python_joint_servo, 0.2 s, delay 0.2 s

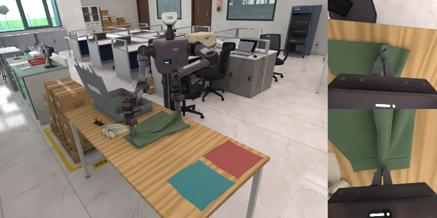R joints 31 4 13 64 -2 -92 41, 604 -330 876, 5 4 -100, 80 60 7, 5. L joints 88 13 -112 107 -72 -11 130, 363 20 920, 5 4 -100, 80 60 6, 6. Torso joints 822. Base. Camera 1875 -121 1674, -90 2 -44, 4 100 -5
right.servo_j([0.537, 0.078, 0.233, 1.116, -0.040, -1.611, 0.723])
right.gripper.move(0.005)
left.servo_j([1.540, 0.235, -1.950, 1.869, -1.250, -0.191, 2.267])
left.gripper.move(0.006)
torso.move(0.822)
base.move(0.000, 0.000, 0.000)

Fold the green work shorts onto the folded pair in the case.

right.servo_j([0.547, 0.079, 0.222, 1.099, -0.036, -1.605, 0.729])
right.gripper.move(0.000)
left.servo_j([1.539, 0.246, -1.953, 1.864, -1.243, -0.187, 2.251])
left.gripper.move(0.007)
base.move(-0.037, -0.028, 0.000)
